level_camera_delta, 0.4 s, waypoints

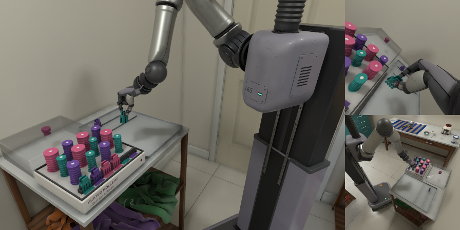R -170 350 721, -19 98 -2, -83 -15 54, 3, tips 13 29 104, 13 51 105, 6 38 53, -9 36 46. Base. Camera 521, 0 45 89, 100 -1 0

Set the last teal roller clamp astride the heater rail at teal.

R513525392495499502497t501511497i502489496m500500500r500500500 B500500500
